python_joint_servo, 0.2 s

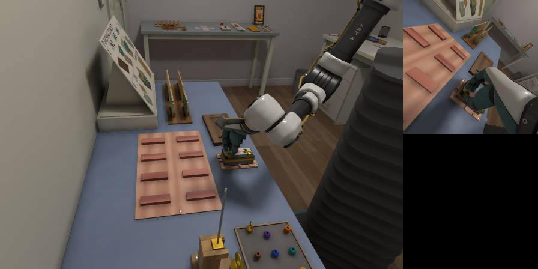R joints 4 16 87 -16 -111 120, 311 -432 824, 0 -1 -100, -60 -80 1, 13, tips 15 33 124, 23 61 126, 6 61 125, -10 41 62, -21 39 58. Torso joints 434. Base. Camera 892 -176 1310, -70 -44 -57, -56 82 5
arm.servo_j([0.064, 0.274, 1.521, -0.286, -1.945, 2.089])
arm.gripper.move(0.013)
arm.move_thumb(0.015, 0.033, 0.124)
arm.move_index(0.023, 0.061, 0.126)
arm.move_middle(0.006, 0.061, 0.125)
arm.move_ring(-0.010, 0.041, 0.062)
arm.move_little(-0.021, 0.039, 0.058)
torso.move(0.434)
base.move(0.000, 0.000, 0.000)

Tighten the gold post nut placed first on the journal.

arm.servo_j([-0.050, 0.276, 1.652, -0.356, -1.783, 1.819])
arm.gripper.move(0.019)
arm.move_thumb(0.016, 0.030, 0.124)
arm.move_index(0.024, 0.063, 0.126)
arm.move_middle(0.006, 0.063, 0.126)
arm.move_ring(-0.010, 0.041, 0.063)
arm.move_little(-0.021, 0.039, 0.060)
